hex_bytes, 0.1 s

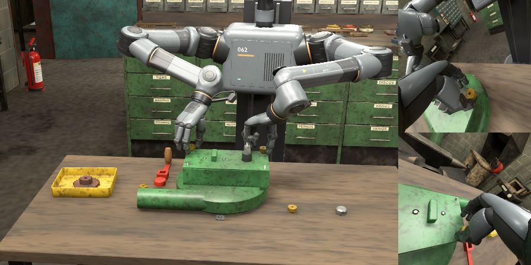R -24 625 1412, -4 100 -5, -63 -6 -77, 37, tips 17 17 124, 26 71 125, 6 71 125, -13 40 67. L 185 625 1417, -5 100 5, 72 7 -69, 39, tips 19 -15 124, 26 -71 125, 6 -71 124, -13 -40 66. Base. Camera 763, 0 38 93, 100 0 0

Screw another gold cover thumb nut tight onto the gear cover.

82580B8028197FE7FCA898088138058008008008008008008008008007C77F18047D980680D9E87E57EE8018008008008008008008008008008018007FC
